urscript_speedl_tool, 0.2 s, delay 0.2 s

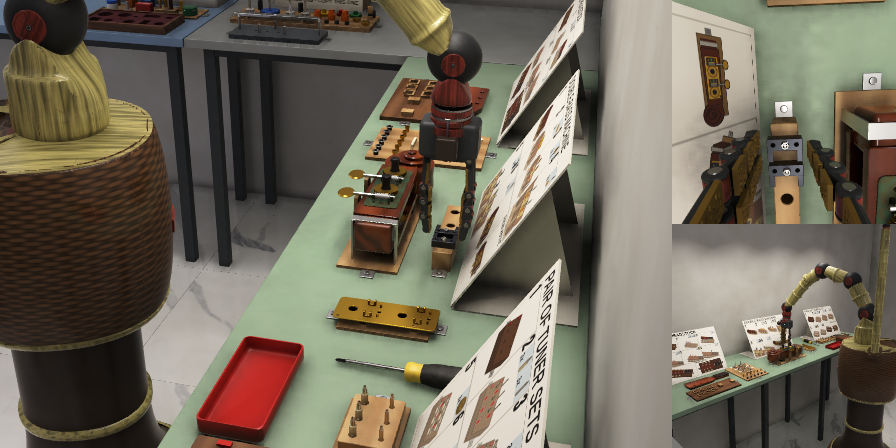R 177 696 1320, 0 100 0, -97 0 25, 47. Camera 779, 0 47 88, 100 0 0

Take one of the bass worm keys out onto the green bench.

speedl(in_tool([-0.052, 0.080, -0.127, -0.02, 0.02, -0.70]), a=5)
rq_move(165)
